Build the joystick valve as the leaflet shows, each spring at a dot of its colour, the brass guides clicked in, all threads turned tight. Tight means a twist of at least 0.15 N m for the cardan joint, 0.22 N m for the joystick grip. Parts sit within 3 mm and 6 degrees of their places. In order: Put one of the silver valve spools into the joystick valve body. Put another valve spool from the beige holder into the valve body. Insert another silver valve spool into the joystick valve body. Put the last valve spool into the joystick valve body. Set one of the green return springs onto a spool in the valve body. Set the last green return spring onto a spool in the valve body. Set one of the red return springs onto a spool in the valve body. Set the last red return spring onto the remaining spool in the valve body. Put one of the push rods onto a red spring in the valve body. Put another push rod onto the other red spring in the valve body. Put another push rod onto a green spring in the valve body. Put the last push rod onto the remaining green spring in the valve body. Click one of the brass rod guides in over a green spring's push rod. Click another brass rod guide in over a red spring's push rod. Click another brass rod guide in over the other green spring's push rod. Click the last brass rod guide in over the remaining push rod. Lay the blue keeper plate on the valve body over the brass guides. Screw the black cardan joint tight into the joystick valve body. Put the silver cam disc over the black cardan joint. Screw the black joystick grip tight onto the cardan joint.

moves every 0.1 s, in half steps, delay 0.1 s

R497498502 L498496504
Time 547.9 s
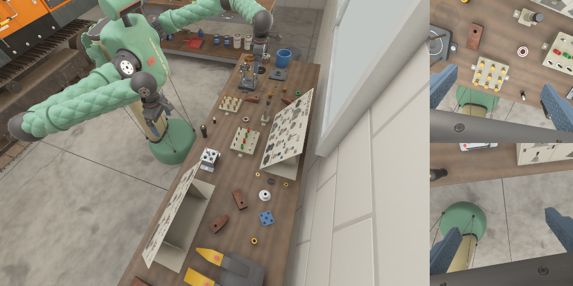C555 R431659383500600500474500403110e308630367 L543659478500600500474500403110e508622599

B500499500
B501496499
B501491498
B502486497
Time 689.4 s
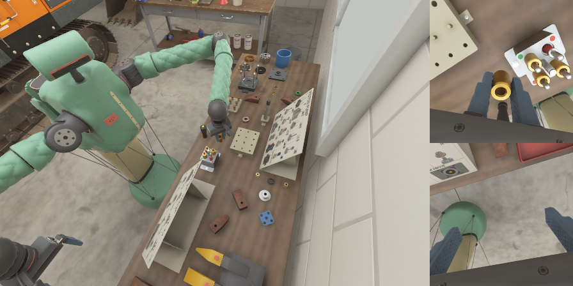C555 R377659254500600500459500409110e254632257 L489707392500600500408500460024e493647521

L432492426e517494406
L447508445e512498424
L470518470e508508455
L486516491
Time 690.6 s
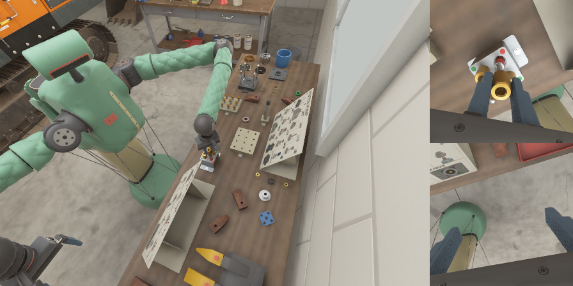C555 R377659254500600500459500409110e253631257 L477710377500600500408500460024e496647502

L500540503
L498540504
L498540504
L500538503
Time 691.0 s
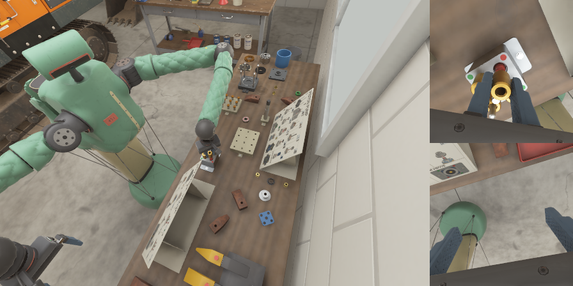C555 R377659254500600500459500409110e253631257 L477718377500600500408500460024e497652502

L499530501
L499520501
L498516504e501506486
L498518504
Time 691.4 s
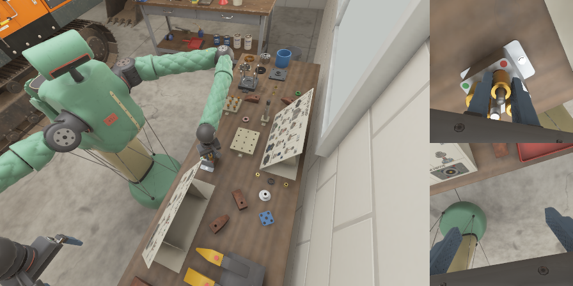C555 R377659254500600500459500409110e253631257 L477725377500600500408500460024e497656501

L499518501
L499524501500500500500
hold
hold
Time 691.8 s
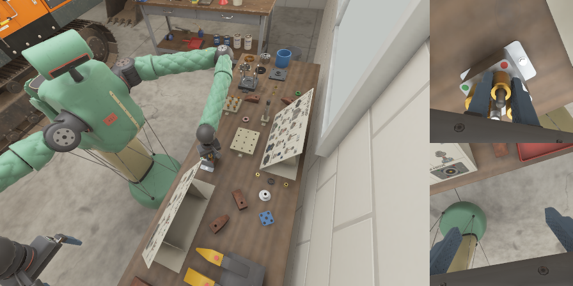C555 R377659254500600500459500409110e254631257 L477725377500600500408500460024e497655501

L497518503
hold
L497516503
L497506503
L497498503
L497496503
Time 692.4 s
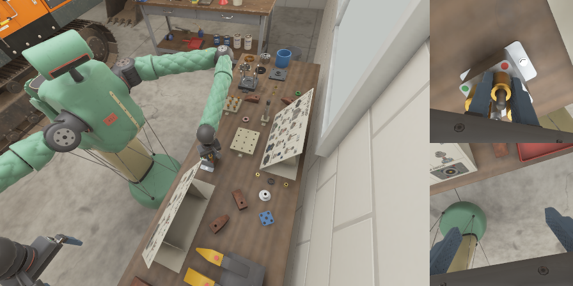C555 R377659254500600500459500409110e254631257 L477726377500600500409500460023e497656501

hold
hold
hold
L497494503
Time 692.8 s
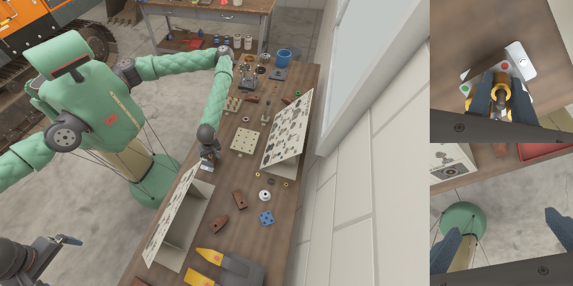C555 R377659254500600500459500409110e253631257 L477726377500600500408500460023e497656501

L497492503
hold
hold
L498496504
L498496504500500500500
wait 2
L497496503500500500513
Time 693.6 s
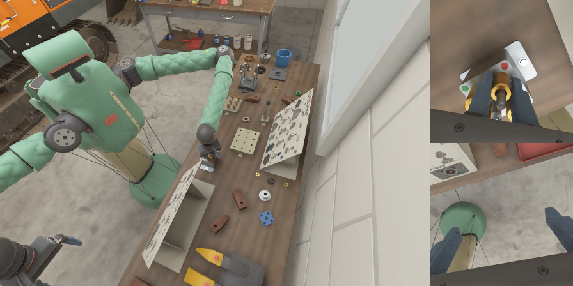C555 R377659254500600500459500409110e253631257 L477726377500600500408500460023e497656501

hold
hold
L500498503
L500494503
L500480503
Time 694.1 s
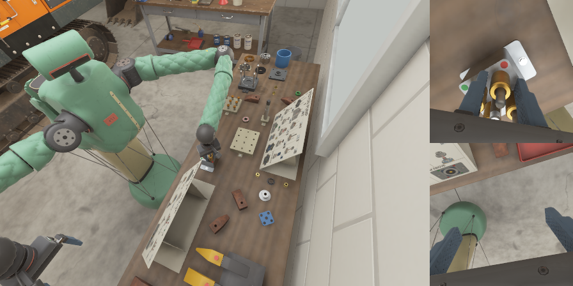C555 R377659254500600500459500409110e253631257 L477726377500600500409500460036e497656501

L499464501
L499454501
L503450497
L512450486500502500500
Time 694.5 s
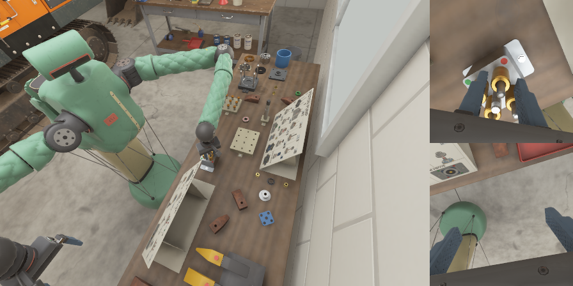C555 R377659254500600500459500409110e253631257 L477722377500600500409500460036e497653502

L530464467e503486462
L552486444500504500500e504494436
L570506425500504500538e505508420
L576516417500504500500e504518410
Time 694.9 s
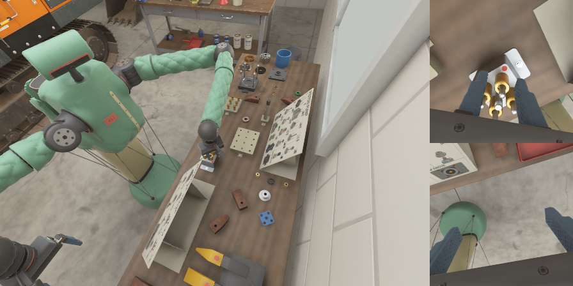C555 R377659254500600500459500409110e253631257 L483713370500600500408500461036e497650496

L577518416500504500500e501518407
L576514417499504499500e498518407
L576514417499504499500e494518402
L576514417499504499500
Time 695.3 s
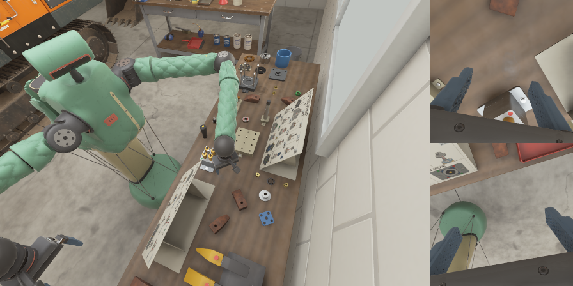C555 R377659254500600500459500409110e254631257 L499717353499600501407500464074e498652479

L576516417499504499500
L579516414499504499500
L577516416499504499500e477522383
L577516416499504499500e468518380
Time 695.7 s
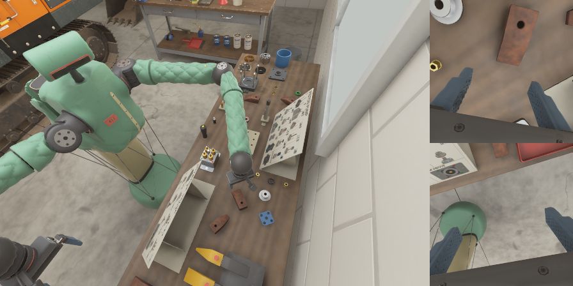C555 R377659254500600500459500409110e254632257 L515721335499600501406499467074e496656460

L576516417497504497500
L574518418499504499500
L574520418499504499500
L567538428500504497500
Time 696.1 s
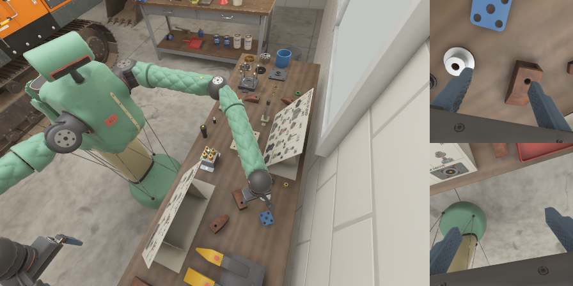C555 R377659254500600500459500409110e253632257 L530724318499600500405499469074e489660438

L553554443
L533564465e427548385
L515560486e445542423
L504536502
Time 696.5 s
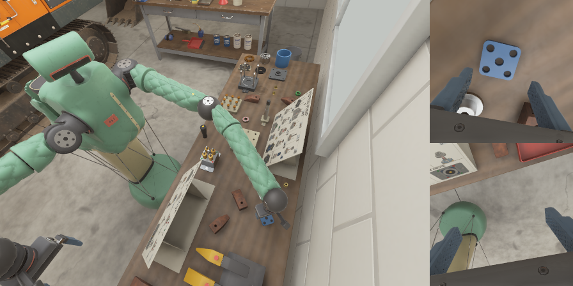C555 R377659253500600501459500409110e254632257 L542735305499600501404499471074e478667415

L500510506499502499500
hold
hold
L499504499
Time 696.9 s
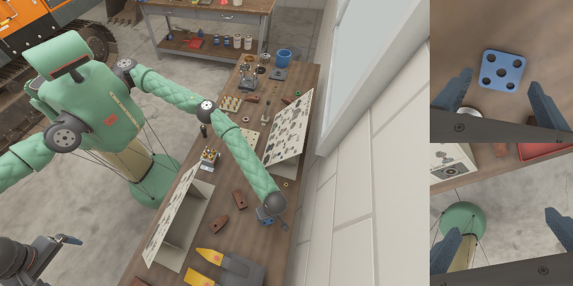C555 R377659254500600500459500409110e253631257 L543739304500600500404500472074e476670413

L503510497
L500516500
L498516504
L495516507
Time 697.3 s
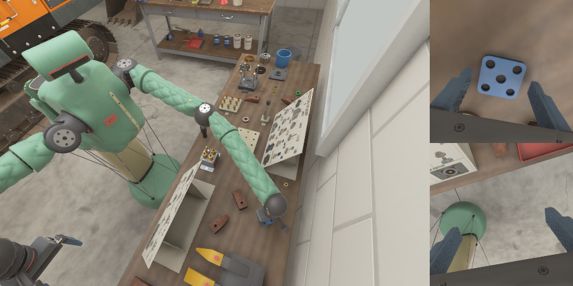C555 R377659253500600501459500409110e253631257 L543742303500600500404500472074e474671410

L495514507
hold
L496500504
hold
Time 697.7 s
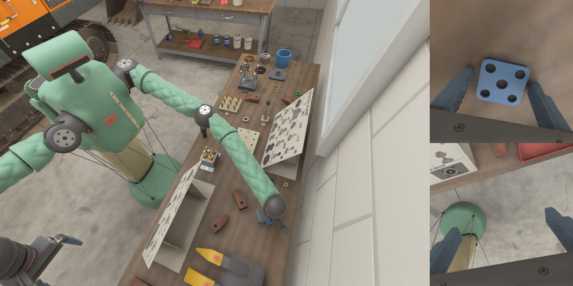C555 R377659254500600500459500409110e253631257 L543745303500600500404500472074e473673409

L494496505500502500460
L495496507500502500460
L495496507499500499460
L495496507499500499460
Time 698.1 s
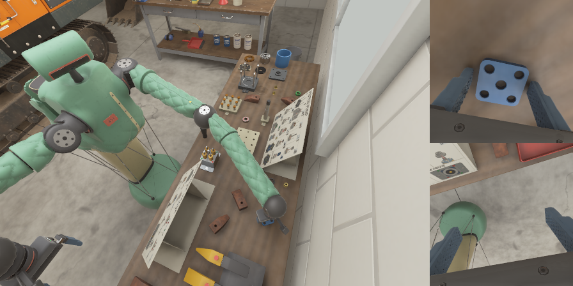C555 R377659254500600500459500409110e253631257 L543745303500600501404500473062e473673409

L497496506500500500490
L497496506500500500490
L496488504500500500490
L495470507
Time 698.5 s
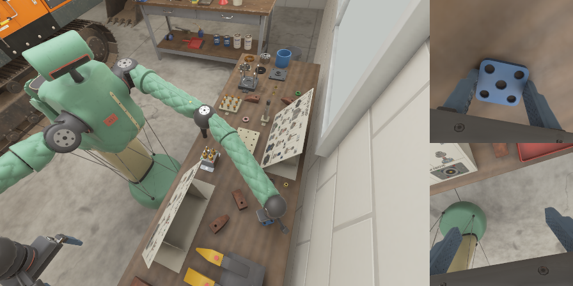C555 R377659254500600500459500409110e253631257 L543745303500600500404500472058e473673409

L493446510
L489428518499502499500
L476426530499506499500e527464535
L460436548500510500500e538462565
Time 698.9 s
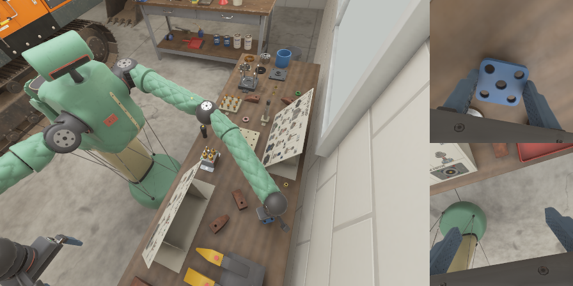C555 R377659254500600501459500409110e253631257 L542737304500600500404501473058e477669414

L446450563500514503500
L436460575500518503500
L428466585499520501500e542486602
L424468589500520500500e534480602
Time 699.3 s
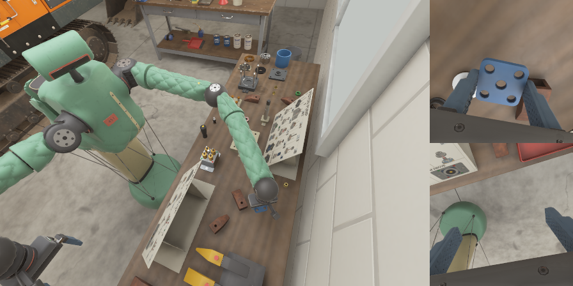C555 R377659254500600500459500409110e253632257 L533727315501600500402501482058e488661435

L423468590501520501500e527486592
L423470587501520501500e520488584
L427468586500520503500e516486580
Re513506493 L425472587500520503500e515490579
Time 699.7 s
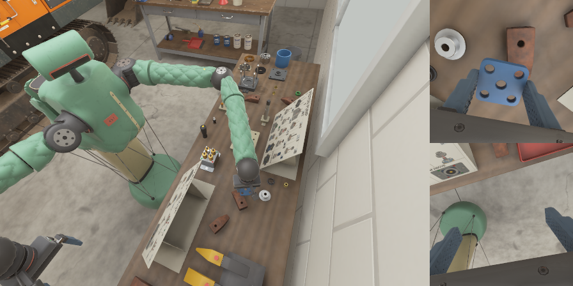C555 R377659254500600500459500409110e253631257 L518721333501600499400501496058e495656458

L425468590501520501500e509488575
L424468589501520501500e507488572
L424472589501520501500e504490570
L424468589501522501500
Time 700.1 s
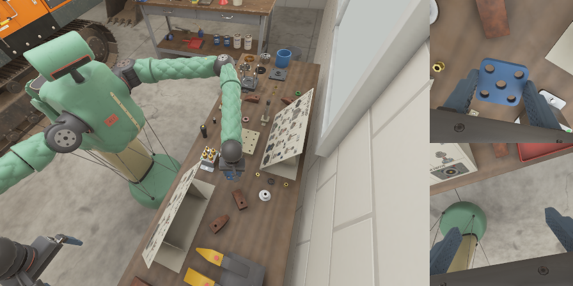C555 R377659254500600501459500409110e254632257 L503716350501600499400501509058e497652477

L424470589501522501500
L424468589501522501500
L427470586501520501500e496492566
L430478583501518501500e494490565
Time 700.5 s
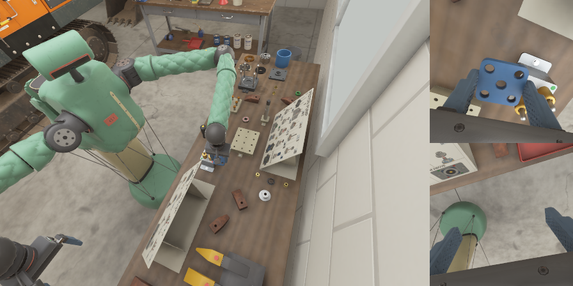C555 R377659254500600500459500409110e253632257 L488710368501600500403501524058e497649494

L436490575500516503500e493498555
L454514553500512503500e496512531
L475532529501508501500
L490526512
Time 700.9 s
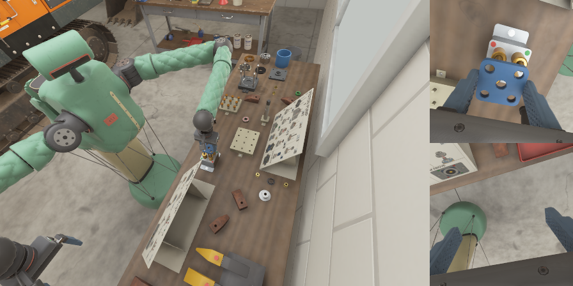C555 R377659254500600500459500409110e254632257 L475709382500600499406500535058e496648507

hold
hold
hold
L498496504
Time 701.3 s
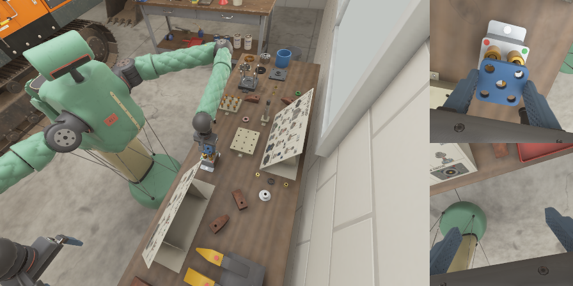C555 R377659254500600501459500409110e254632257 L474713383500600500407500536058e496650508

L500498503
L499500501
L497504500
L497514500
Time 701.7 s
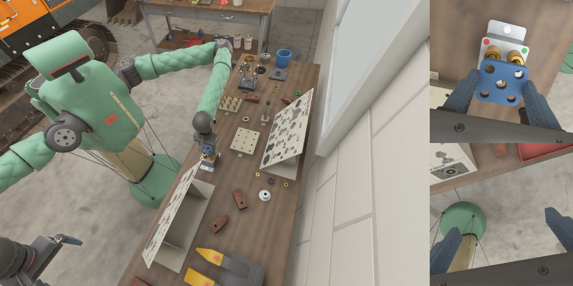C555 R377659254500600500459500409110e254632257 L474713383500600500407500536058e496650508

L499528501499500499500
L500530503
L497522503500500500511
L500512503500500500500
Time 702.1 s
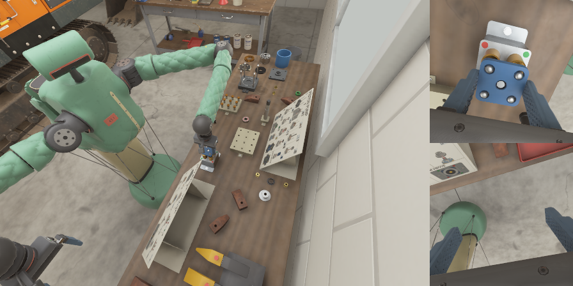C555 R377659254500600500459500409110e254632257 L474718383500600500407500536058e496653507

hold
hold
hold
hold
L497488503
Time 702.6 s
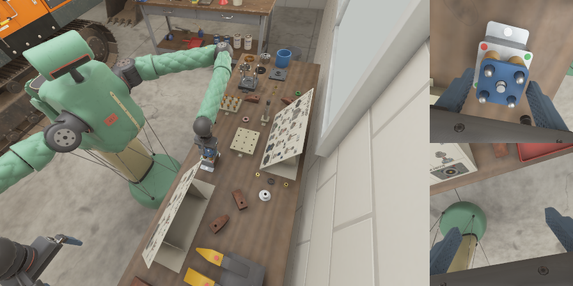C555 R377659254500600500459500409110e254632257 L474719383500600500407500536069e496654507

L498476504500498500469
L499462517500494500500
L501458534500488500500e495478527
L504470561499476501500
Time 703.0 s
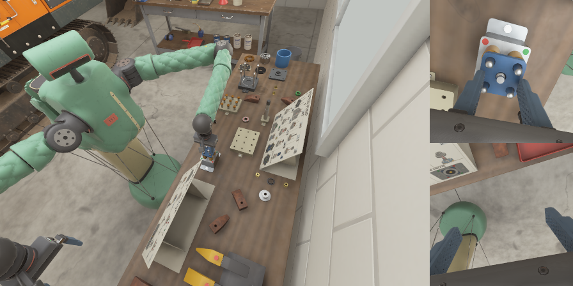C555 R377659254500600501459500409110e254632257 L474716384500600500406500535044e496652508

L505488582499466501500
L507502597500462500500
L507504597500462500500e474502584
L506504598500460500500e469502588
